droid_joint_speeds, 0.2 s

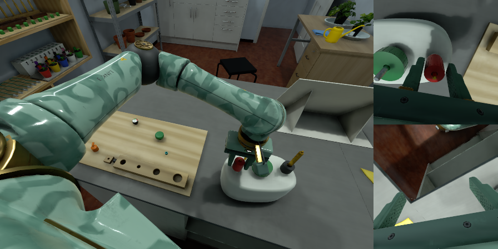R joints 87 78 -90 144 -132 103 -146, 305 -290 189, 0 0 -100, 0 100 0, 110. L joints 95 21 -102 103 113 -94 131, 435 55 151, 0 1 -100, -34 94 1, 39. Torso joints 313. Base. Head 35 47. Camera 141 45 598, 56 39 -74, 57 -82 0

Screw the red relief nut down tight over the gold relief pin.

[0.00, 0.00, 0.00, 0.00, 0.00, 0.00, 0.00, 0.00, 0.14, -0.02, -0.16, 0.01, 0.03, 0.18, 1.41, 0.65, -0.001, 0.000, 0.000, 0.00, 0.00, 0.00]
